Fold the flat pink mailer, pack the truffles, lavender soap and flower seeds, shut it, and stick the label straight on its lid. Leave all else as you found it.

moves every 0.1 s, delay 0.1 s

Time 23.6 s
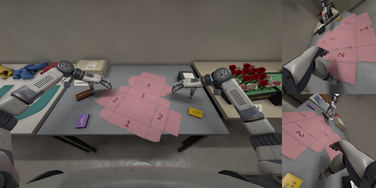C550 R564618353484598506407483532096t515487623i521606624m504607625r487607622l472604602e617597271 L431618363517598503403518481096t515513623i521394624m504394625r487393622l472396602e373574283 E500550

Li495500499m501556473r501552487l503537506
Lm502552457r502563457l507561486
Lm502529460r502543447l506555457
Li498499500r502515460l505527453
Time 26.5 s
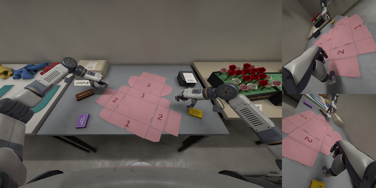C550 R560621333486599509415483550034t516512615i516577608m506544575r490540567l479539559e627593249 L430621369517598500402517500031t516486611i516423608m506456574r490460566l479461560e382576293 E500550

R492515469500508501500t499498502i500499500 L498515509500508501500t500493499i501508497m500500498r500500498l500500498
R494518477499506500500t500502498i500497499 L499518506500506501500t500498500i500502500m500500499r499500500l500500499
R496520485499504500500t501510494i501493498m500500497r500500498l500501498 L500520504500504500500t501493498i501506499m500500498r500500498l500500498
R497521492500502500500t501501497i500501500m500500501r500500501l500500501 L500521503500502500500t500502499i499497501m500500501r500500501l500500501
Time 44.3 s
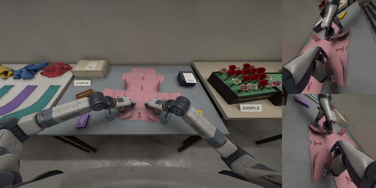C550 R514634331487599511424483562027t516518607i516576608m506544574r490540566l479539560e599619262 L477634333515599508415517450028t516483607i516424607m506456574r490460566l478461559e377587280 E500550

R523479502500495501500 L478479506500505500500
R534481506501492502500 L469481511501508498500
R541479511502489503500 L462479517501511496500
R545481517503488505500 L457481524502512495500
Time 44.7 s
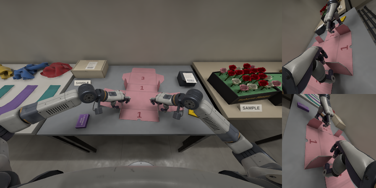C550 R525624333484598510419481555027t516518607i516576608m506544574r490540566l479539560e608611264 L467624337517598508411519458028t516483607i516424607m506456574r490460566l478461559e371579277 E500550

R545487521503488506500e522479493 L458486527503512493500
R547494523503490507500e514487492 L457494529502511492500
R548500522503491507500e508493493 L456500529502509493500
R548506521503492507500 L457505528502508493500
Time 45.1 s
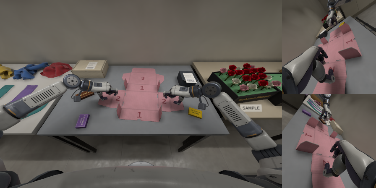C550 R542619340475596512413472542027t516518607i516576608m506544574r490540566l479539560e618602261 L451619347527596508408528472028t516483607i516424607m506456574r490460566l478461559e368575273 E500550

R545509520503494506500 L459509527502507494500
R540514519502495505500 L463515525501505494500
R532518516502497505500 L470518521501503495500
R523520512502498504500 L478520515501501496500
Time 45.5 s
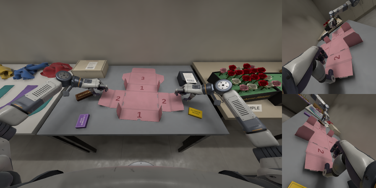C550 R563624350463592512413461531027t516518607i516576608m506544574r490540566l479539560e618602261 L432624359538592507410539482028t516483607i516424607m506456574r490460566l478461559e371580277 E500550

R515518507501499503500 L486518510501500497500e508508508
R507510503 L494510504e503502504
L498503502
L500500500
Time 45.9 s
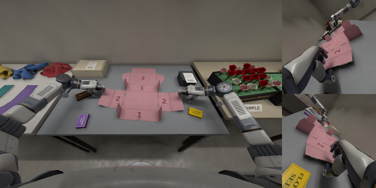C550 R568629353459590513415457530027t516518607i516576608m506544574r490540566l479539560e616604262 L427629363542591507411542483028t516483607i516424607m506456574r490460566l478461559e375583280 E500550

hold
R499501501 L501501500
R497506501500501500500 L503507500
R494511500 L506512500
R491512500 L509512500
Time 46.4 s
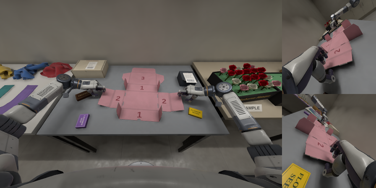C550 R568630353460591514415458530027t516518607i516576608m506544574r490540566l479539560e615604262 L428630363541591508411542483028t516483607i516424607m506456574r490460566l478461559e375584280 E500550

R489509501501500499500 L511508499
R489502501 L510502499
R490496500 L509496499
R493490500 L507490500501501500500
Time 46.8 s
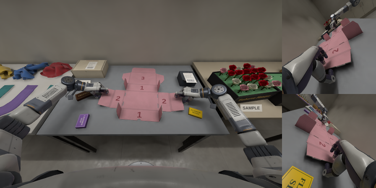C550 R563634353461591514414458530027t516518607i516576608m506544574r490540566l479539560e613606262 L432634363541591508411542483028t516483607i516424607m506456574r490460566l478461559e377586280 E500550

R495485501 L506485500
R493479501 L506479499500500500500t500499500
R490475501 L509474499
R485471501 L514470499e495487501
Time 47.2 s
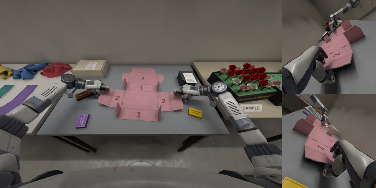C550 R560628353461591514414458530028t516517607i516576608m506544574r490540566l479539560e614605263 L435628363541591508411542484028t516483607i516424607m506456574r490460566l478461559e375584280 E500550

R481468501 L520469499
R476470502 L524470498
R472471502 L528471497
R468475502 L532475497t501500499
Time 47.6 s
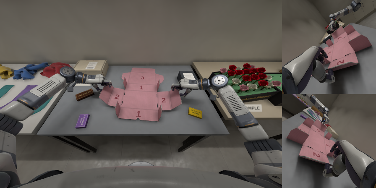C550 R553615354461591514414458530028t516517607i516576608m506544574r490540566l479539560e614603268 L443615362541591508411542484027t516482607i516424607m506456574r490460566l478461559e374580282 E500550

R465479503 L535480497
R463484503 L537484497e506496511
R462488504 L539487497e508496513
R461493503 L539493497e510499514
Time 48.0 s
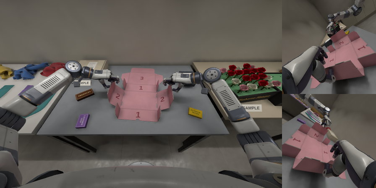C550 R538606355461591514414458530028t516517607i516576608m506544574r490540566l479539560e610602276 L457606361541591508411542484027t517482606i516424607m506456574r490460566l478461559e376578286 E500550

R461498503 L539498497
R463502503t501500499 L536502498
R468505503 L531504498
R475506502 L525505498t500501500
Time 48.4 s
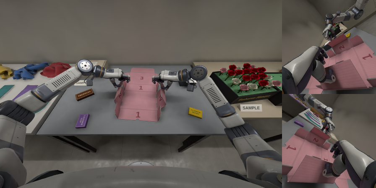C550 R522604357461591514414458530027t516518606i516576608m506544574r490540566l479539560e602604283 L473604360541591508411542484027t517482606i516424607m506456574r490460566l478461559e381578292 E500550

R485504501 L516504499
R503498500 L497498500
R522491499 L478491502t499501500
R535486497t499499500 L464486503e484490487
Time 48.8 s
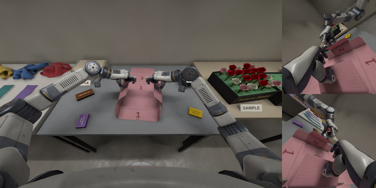C550 R516605357461591514414458530027t517518606i516576608m506544574r490540566l479539560e599605285 L479605359541591508411542484027t517482606i516424607m506456574r490460566l478461559e384579294 E500550

R540484498 L459484502e482486486
R536485505499499498500t499499500 L464485494500501502500e483488485
R526490516498497495500 L475491483499503505500e485489486
R508498532497495491500 L492499468498505510500
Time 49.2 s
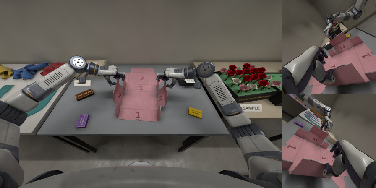C550 R531599357462591514414459530027t516518606i516576608m506544574r490540566l479539560e607600282 L464599359540591508410541484028t516483606i516424607m506456574r490460566l478461559e377574288 E500550

R493505543496493488500 L506505458498507513500
R488507543497493488500 L511507457498507512500
R489506536498495489500 L510506463499506510500
R494503520499497493500 L505504478499503506500
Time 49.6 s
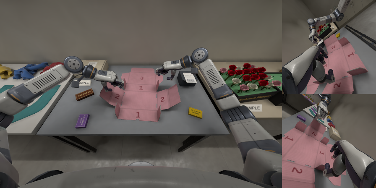C550 R532600372475596506406474523028t516517606i516576608m506544574r490540566l479539560e597591299 L464600343526597503404526491028t516483606i516424607m506456574r490460566l478461559e372570284 E500550

L502501493
L501500499
hold
hold
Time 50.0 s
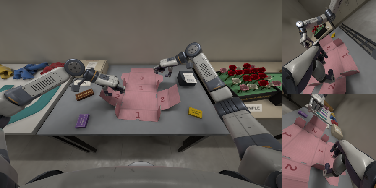C550 R530601378480598505404480521028t516517606i516576608m506544574r490540566l479539560e593588304 L465601337521598502402521494028t516483606i516424607m506456574r490460566l478461559e372569283 E500550

Lt501501504i500497506m500500504r500500501
Lt504508512i500488514m499495522r500502512l501501504
Lt500518517i502477517m498472544r498488541l501500525
Lt499526512i504476509m498448544r496461554l497477546
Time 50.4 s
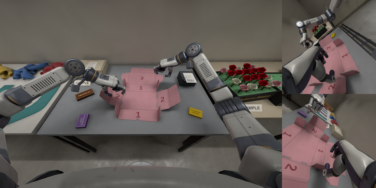C550 R530601378480598505404480521028t516517606i516576608m506544574r490540566l479539560e593588304 L465601337521598501402521494037t518487615i516415618m506456588r490462573l479462562e372569283 E500550

Lt499521505i505485502m499448528r497435541l492442540
Lt499512500m500466509r499451517l492437518
Lt499504499m500482500r501473501l496460499
Lm500491499r501487498l500486495
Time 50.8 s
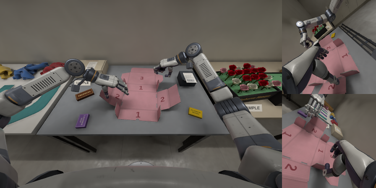C550 R530601377480598505404480521028t516517606i516576608m506544574r490540566l479539560e593588304 L465601337521598501402521494096t516511623i521394624m504400626r487403623l472405607e372569283 E500550

Ll500494497
hold
Ll500496498
Rt500500501i500501502
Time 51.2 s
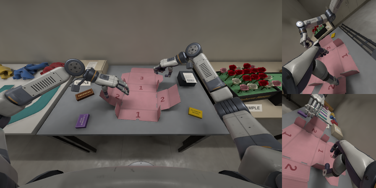C550 R530601377480598505404480521028t516517606i516576608m506544574r490540566l479539560e593588304 L465601337521598501402521494096t516512623i521395624m504394625r488393622l472397603e372569283 E500550

Rt502496507i500506509m499500510r500500503l500500501
Rt502488515i501517516m498512532r499500521l501497511
Rt499478515i502521514m498541547r497523548l499507536
Rt498475510i504521507m499554539r497558551l495538547
Ri505512501m500548519r498560533l491566530
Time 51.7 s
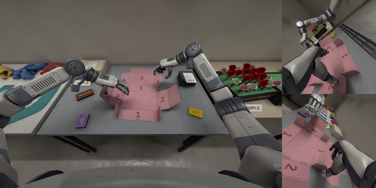C550 R530601377480598505404480521043t518510618i516589621m505547596r490538579l479536566e593588304 L465601337521598501402521494096t515512623i521395624m504394625r488393622l472396602e372569283 E500550

Rm500528503l493554509
Rm500513500r501519498l498531493
Rt500499500r500510498l501510495
Rm500502500r500506499l501506497
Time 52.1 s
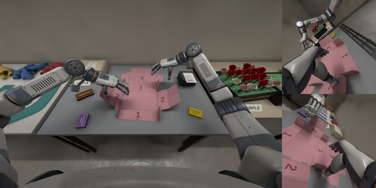C550 R530601377480598505404480521096t515488623i521606624m504604625r487601623l471599605e593588304 L465601337521598501402521494096t515512623i521395624m504394625r488393622l472396602e372569283 E500550

hold
hold
R499503502498498499500t500511501i500490501m500489500r500489500l500492504 L508503505500499503500t500490501i500509501m500506500r500505500l500503502
R499506504496496498500t499516501i500488501m500488500r500488500l500491505 L517507510499498507500
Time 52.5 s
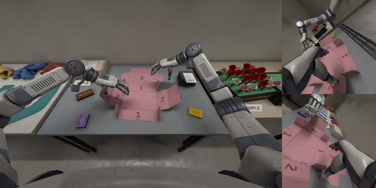C550 R531601378480598505404480521096t516488623i521605624m504606625r487606622l472605602e593588304 L465601337520598501402520493096t515512623i521395624m504394625r488393622l472396602e372569283 E500550

R498508505495494496500t499515501i500487500m500488500r500488500 L525511514498496510500t500491501m500506500l500503502
R498509505494493495500t500512500i500489500m500488500r500488500l500494503 L529513516498495512500t499493500i500505500m500506500r500504500l500504502e527495533
R497510506493492495500t500512500i500488500m500488500r500488500l501491503 L533514519499494513500t499493500i500505500m500506500r500504500
R498511506493491494500t500512500i500488500m500488500r500488500l501489502 L535516521499494514500t500493500i500505500m500506500r500504500l500503502
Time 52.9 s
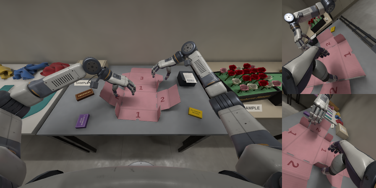C550 R530604379485599496402486514071t515505624i521590625m504592625r488592622l472596607e587584308 L474605342507600499401507488083t515501624i521404625m504401625r488399622l472400604e381569295 E500550

R498513506494491494500t500511500i500489500m500488500r500488500l500489501 L535518520498494514500t500493500i500505500m500506500r500504500
R498514505494492495500t500510500i500488500m500488500r500488500l500488500 L531519517498495512500t500493500i500505500m500506500r500504500l500502501
R498516503495494496500t500508500i500495500m500493500r500493500l500488500 L524521513499496510500t500494500i500505500m500505500r500504500l500505502
R498517502497496497500t500502500i500495500m500495500r500495500l500495500 L518522510500497507500t500495500i500505500m500505500r500504500l500505502
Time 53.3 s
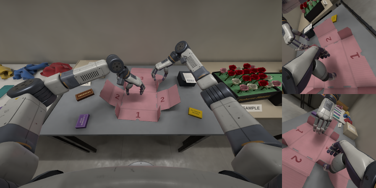C550 R529611381495599484400495501039t515520625i521573626m504574626r488574622l473579609e577578315 L489614351486599496403485479065t515491624i521412625m504410625r488405622l472404607e399568309 E500550

R499520502498497498500t500503500m500497500r500497500l500496500 L511523506500498504500t500496500i500505500m500505500r500504500
R499521501t501505499i500495499m500497499 L506524503500499502500t500496500i500505500m500505500r500504500l501508501
R499521501t500502500i500499500m500499500 L502524501t500497500i500505500m500505500r500504500e503506500
R500519500 L500520500t500497500i500505500m500505500r500504500l500506500e501506499
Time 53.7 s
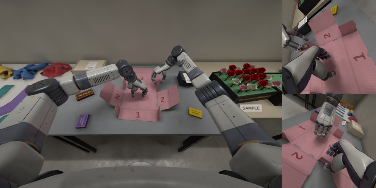C550 R529618382498598481400498498032t515524624i521570625m504571625r488571622l473573609e572577317 L493623354480598495405479477056t515487624i521417625m504415625r488409622l472410609e408571313 E500550

R500516500 L499517500t500497500i500505500m500505500r500504500l500505500
R500511500 L500513500t500497500i500505500m500505500r500504500l500506500
R500507500 L500508500t500502500i500505500m500505500r500504500l500506500
Li500505500m500505500r500505500l500505500
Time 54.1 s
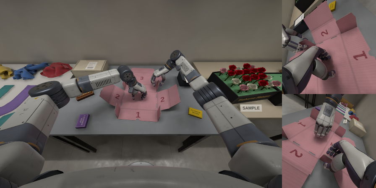C550 R529625382498598481400497498031t515524625i521570625m504571625r488570622l473573609e570579316 L493631354480598495405479477045t515483624i521424625m504422625r488414622l473420609e408573313 E500550

Li500505500m500504500r500505500l500505500
Li500505500m500504500r500505500l500506500
Li500505500m500504500r500505500l500505500
Li500505500m500504500r500505500l500505500
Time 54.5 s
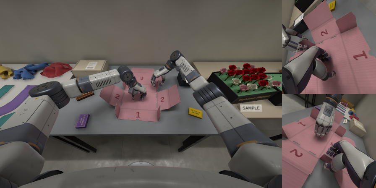C550 R529625382498598481400497498031t515524625i521570625m504571625r488570622l473573609e570580316 L493631354480598495405479477042t515486624i521430625m504427625r488420622l473427609e408574313 E500550

Li500505500m500504500r500505500l500505500
Li500505500m500504500r500506500l500505500
Li500505500m500504500r500505500l500505500
Li500505500m500504500r500506500l500505500
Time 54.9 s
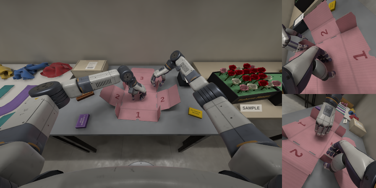C550 R529625382498598481400497498031t515524625i521570625m504571625r488570622l473573609e570580316 L493631354480598495405479477037t515486624i521436625m504431625r488426622l472432609e408574313 E500550

Li500505500m500504500r500506500l500505500
Li500505500m500504500r500506500l500505500
Li500505500m500504500r500506500l500505500
Li500505500m500504500r500506500l500505500
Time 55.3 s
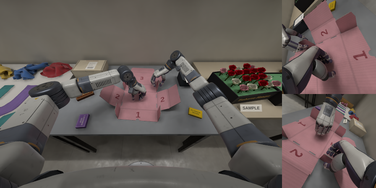C550 R529625382498598481400497498031t515524625i521570625m504571625r488570622l473573609e570580316 L493631354480598495405479477031t515486624i521442626m504437625r488434622l472439609e408574313 E500550

Li500506500m500504500r500506500l500505500
Li500505500m500504500r500506500l500505500
Lm500504500r500506500l500504500
Lm500504500r500506500
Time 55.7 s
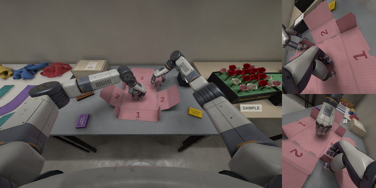C550 R529625382498598481400497498031t515524625i521570625m504571625r488570622l473573609e570580316 L493631354480598495405479477026t515486624i521448626m504442625r488442622l472445609e408574313 E500550

Lm500505500r500506499
Lm500505500r500505499
Lm500505500
Lt501486499i500504498m500501499
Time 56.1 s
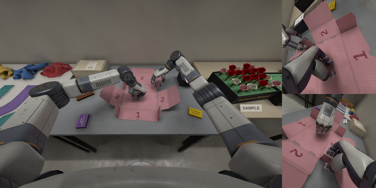C550 R529625382498598481400497498031t515524625i521570625m504571625r488570622l473573609e570580316 L493631354480598495405479477023t515486624i521449626m504447625r488448621l472447609e408574313 E500550

Lt500492500i501500500m499500500
Rt500505500i500495500m500495500r500495500l500495500 Lt500489500m500501500
R499500500500500499500 L498501500t499492501i500498501
Rt500505500i500494500m500494500r500495500l500495500 L498503501t500492500
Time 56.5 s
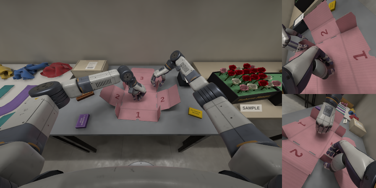C550 R529625382498598481400498498027t515526625i521568626m504568626r488568622l472570609e570580316 L493631354480598495405479477011t515475624i521450626m504449625r488449621l472447609e408574313 E500550

Rt500505500i500494500m500494500r500495500l500495500 L498504501t500492500
R499500500500499500500t500504500i500494500m500495500r500495500l500495500 L500505500t500492500
Rt500504500i500494500m500494500r500495500l500495500 L500505500t500493500
Rt500505500i500494500m500494500r500495500l500495500 L500506500t500494500
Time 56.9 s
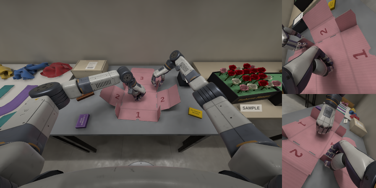C550 R528625382499598481400498497014t515532625i521560626m504561626r488562622l472564609e570579316 L492633354480598495405479477001t515466624i521450626m504450625r488449621l472447609e408575312 E500550

Rt500505500i500494500m500494500r500495500l500495500 L500507500t500494500
Rt500505500i500494500m500494500r500495500l500495500 L500508500t500494500
Rt500505500i500494500m500494500r500494500l500495500 L500507500t501491497i500504498m500502499
Rt500505500r500494500l500495500 L499508500t502482493i499508496m500504498
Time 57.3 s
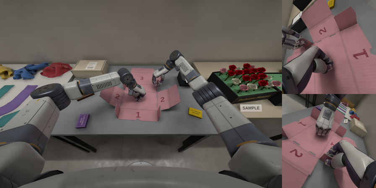C550 R528625382499598481400498497002t515537625i521554626m504554626r488556622l472558609e570579317 L492635354480598495405480477000t515461625i521451625m504450625r488449621l472447609e408576312 E500550

R500500501t501512496i499492497m500497498r500492500l500492500 L498510500t501490496i500503498m500502499
R500500500502500500500t503528487i498485493m500494496 L497511499t501496499i500501500m500500501
R499500498507500499500t506540476i497478488m501490493 L497513500t501497499i501499501
R500499495513500499500t506539476i498477487r502493496
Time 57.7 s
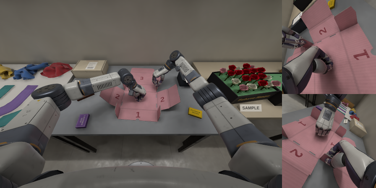C550 R528625382499599484400499497000t515540624i521552626m504552625r487550623l472550609e570580316 L493636355481598496405480477000t514461625i521453624m504452624r488449621l472447609e409576312 E500550

R500498492518500499500t506539477i498475487m501488494r502491495e538523478 L496513499t501495498m500499500
R500498490520500499500e539521475
R499499489520500499500r501492496 Lt501495498i501496501
R499499489520500498500
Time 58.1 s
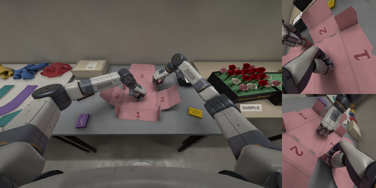C550 R528624379501599510400501497000t516540624i521552626m509551625r487549622l472549609e584589308 L493636355481598496405480477000t513463625i521455624m504452624r488449621l472447609e409577313 E500550

R499500488521500498500 Li501495501
R498501487521500499500 Lt502491497i500497501
R498501486516500499500 Lt504475490i499506498m500503499
R499502486511500499500m496488493r502492496 Lt506462479i498514493m500507496
